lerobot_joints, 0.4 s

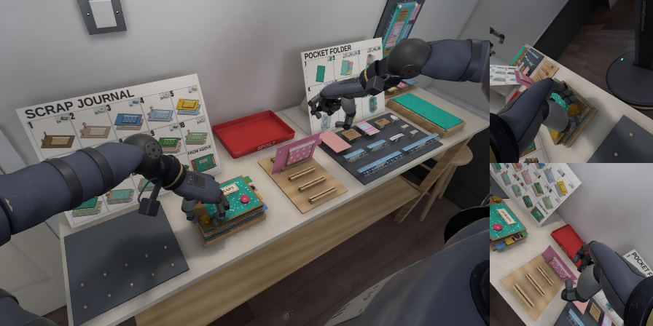R joints -23 113 31 125 92 -49 31, 470 -274 219, 1 0 -100, 94 35 1, 23, tips 16 20 107, 17 74 107, 6 44 74, -10 40 66, -22 39 59. L joints 101 40 -113 103 130 -53 -68, 441 85 81, 0 1 -100, 36 93 1, 31, tips 15 -24 124, 23 -70 125, 6 -70 125, -10 -40 66, -21 -39 60. Torso joints 606. Base. Camera 106 206 598, 61 -39 -69, -50 -86 6
{"right_j1.pos": -23.4, "right_j2.pos": 113.0, "right_j3.pos": 30.7, "right_j4.pos": 124.5, "right_j5.pos": 91.8, "right_j6.pos": -49.1, "right_j7.pos": 31.4, "right_grip.pos": 24, "right_thumb_x.pos": 16.0, "right_thumb_y.pos": 20.2, "right_thumb_z.pos": 106.7, "right_index_x.pos": 16.6, "right_index_y.pos": 73.6, "right_index_z.pos": 107.3, "right_middle_x.pos": 6.0, "right_middle_y.pos": 43.8, "right_middle_z.pos": 74.4, "right_ring_x.pos": -9.9, "right_ring_y.pos": 40.4, "right_ring_z.pos": 66.3, "right_little_x.pos": -21.6, "right_little_y.pos": 39.3, "right_little_z.pos": 59.4, "left_j1.pos": 101.1, "left_j2.pos": 40.2, "left_j3.pos": -113.5, "left_j4.pos": 103.5, "left_j5.pos": 130.0, "left_j6.pos": -52.7, "left_j7.pos": -67.5, "left_grip.pos": 33, "left_thumb_x.pos": 15.2, "left_thumb_y.pos": -23.5, "left_thumb_z.pos": 124.3, "left_index_x.pos": 23.3, "left_index_y.pos": -69.9, "left_index_z.pos": 125.0, "left_middle_x.pos": 6.5, "left_middle_y.pos": -69.9, "left_middle_z.pos": 124.8, "left_ring_x.pos": -9.7, "left_ring_y.pos": -40.4, "left_ring_z.pos": 65.9, "left_little_x.pos": -21.0, "left_little_y.pos": -39.3, "left_little_z.pos": 59.7, "t1.pos": 606.0, "forward.pos": 0.0, "left.pos": 0.0, "turn_left.pos": 0.0}

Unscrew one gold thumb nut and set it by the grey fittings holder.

{"right_j1.pos": -23.3, "right_j2.pos": 113.0, "right_j3.pos": 30.7, "right_j4.pos": 124.6, "right_j5.pos": 91.9, "right_j6.pos": -49.2, "right_j7.pos": 31.4, "right_grip.pos": 24, "right_thumb_x.pos": 16.1, "right_thumb_y.pos": 20.4, "right_thumb_z.pos": 106.7, "right_index_x.pos": 16.4, "right_index_y.pos": 73.3, "right_index_z.pos": 107.4, "right_middle_x.pos": 6.0, "right_middle_y.pos": 44.1, "right_middle_z.pos": 74.0, "right_ring_x.pos": -9.7, "right_ring_y.pos": 40.4, "right_ring_z.pos": 66.4, "right_little_x.pos": -21.4, "right_little_y.pos": 39.4, "right_little_z.pos": 59.5, "left_j1.pos": 96.2, "left_j2.pos": 25.6, "left_j3.pos": -107.9, "left_j4.pos": 87.1, "left_j5.pos": 132.2, "left_j6.pos": -85.7, "left_j7.pos": -109.2, "left_grip.pos": 33, "left_thumb_x.pos": 15.1, "left_thumb_y.pos": -23.4, "left_thumb_z.pos": 124.3, "left_index_x.pos": 23.3, "left_index_y.pos": -70.0, "left_index_z.pos": 125.1, "left_middle_x.pos": 6.5, "left_middle_y.pos": -69.9, "left_middle_z.pos": 124.8, "left_ring_x.pos": -9.7, "left_ring_y.pos": -40.6, "left_ring_z.pos": 65.3, "left_little_x.pos": -21.7, "left_little_y.pos": -39.4, "left_little_z.pos": 59.3, "t1.pos": 606.1, "forward.pos": 0.0, "left.pos": 0.0, "turn_left.pos": 0.0}
